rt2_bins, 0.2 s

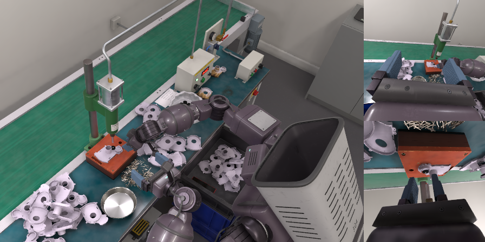R 875 76 133, 54 17 -83, -30 95 1, 33. L 600 312 472, 99 -13 -7, -14 -99 -4, 94. Camera 219 859 1427, 31 -60 -73, -82 -57 11

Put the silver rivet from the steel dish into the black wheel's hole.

0 121 126 133 127 129 128 147 128 128 128 128 128 128 0
